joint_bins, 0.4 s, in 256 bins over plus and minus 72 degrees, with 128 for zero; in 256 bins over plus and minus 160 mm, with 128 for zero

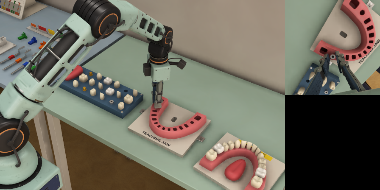R joints 20 48 17 83 -16 51 -137, 598 -88 71, 0 0 -100, -66 -75 0, 22. Torso joints 404. Base. Camera -326 -671 1002, 63 44 -64, 58 -81 1

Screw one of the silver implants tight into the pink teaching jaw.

138 131 143 128 113 130 83 41 128 128 128 128
